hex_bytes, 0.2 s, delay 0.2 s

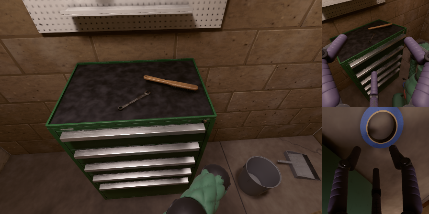R 192 1369 218, 6 100 4, 66 -7 74, 58. L -318 267 85, 51 7 86, 82 -34 -46, 102. Camera 1487, 0 72 69, 100 0 0

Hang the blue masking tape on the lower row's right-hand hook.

8067FA8158008008006D88007FD7FD800800800000
